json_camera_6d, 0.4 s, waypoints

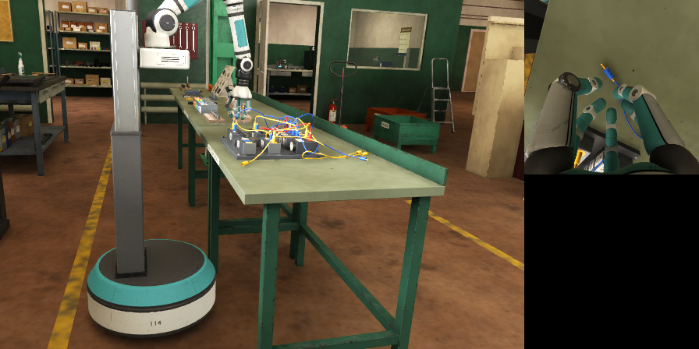R -116 -291 2209, -12 96 27, 99 14 -6, 40, tips 0 -36 147, 15 -5 147, 14 20 147, -14 19 147, -16 -5 147. Base. Camera 1259, 4 -96 -26
{"arm": {"position": [-0.116, -0.291, 2.209], "rotation": [0.097, -0.256, 0.962, 0.988, 0.144, -0.062], "gripper": 0.040, "thumb": [0.000, -0.036, 0.147], "index": [0.015, -0.005, 0.147], "middle": [0.014, 0.020, 0.147], "ring": [-0.014, 0.019, 0.147], "little": [-0.016, -0.005, 0.147]}, "base": [0.000, 0.000, 0.000]}

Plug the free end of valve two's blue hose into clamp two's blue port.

{"arm": {"position": [-0.129, -0.226, 2.233], "rotation": [0.098, -0.255, 0.962, 0.987, 0.145, -0.063], "gripper": 0.041, "thumb": [0.000, -0.036, 0.147], "index": [0.015, -0.005, 0.147], "middle": [0.014, 0.019, 0.147], "ring": [-0.014, 0.020, 0.147], "little": [-0.016, -0.005, 0.147]}, "base": [0.000, 0.000, 0.000]}
